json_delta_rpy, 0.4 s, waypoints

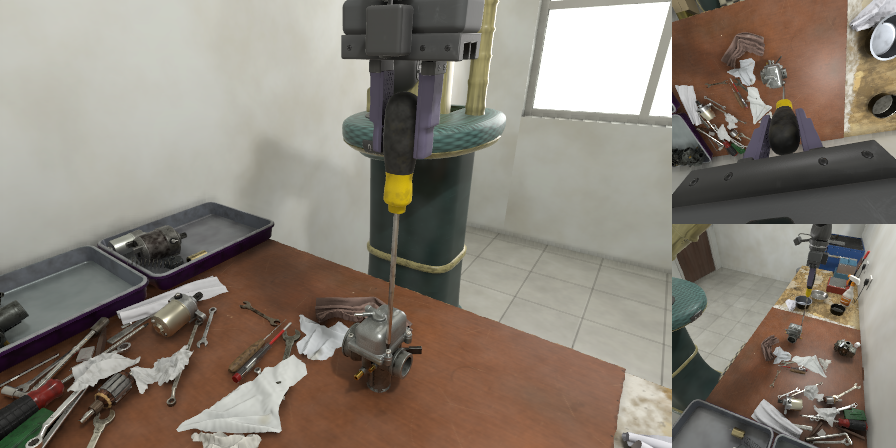R 585 313 351, 0 -2 -100, -2 100 -2, 33. Camera 924 500 437, -71 -57 -41, -61 79 -3

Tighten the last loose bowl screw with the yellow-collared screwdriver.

{"arm": {"position": {"x": -0.1, "y": -2.7, "z": 0.2}, "rotation": {"roll": 0.4, "pitch": 0.4, "yaw": 25.4}, "grip": 0.21}}
